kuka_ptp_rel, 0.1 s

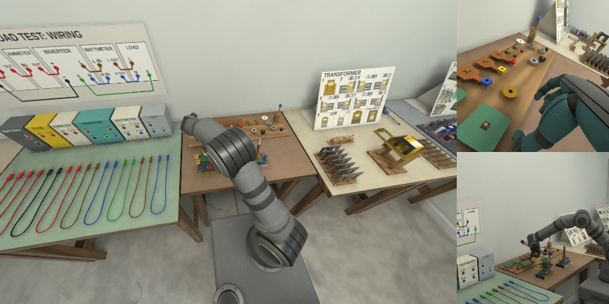R joints -38 36 -14 87 -39 64 146, 548 105 52, 39 -1 -92, -2 -100 0, 36, tips 13 6 98, 13 73 98, 5 36 62. Torso joints 476. Base. Head -10 52. Camera 14 146 613, 61 -11 -79, -17 -99 0

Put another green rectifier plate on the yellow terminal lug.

PTP_REL {A1 0.37, A2 2.45, A3 0.32, A4 -4.34, A5 0.67, A6 1.60, A7 -1.10}
GRIP(39.2)
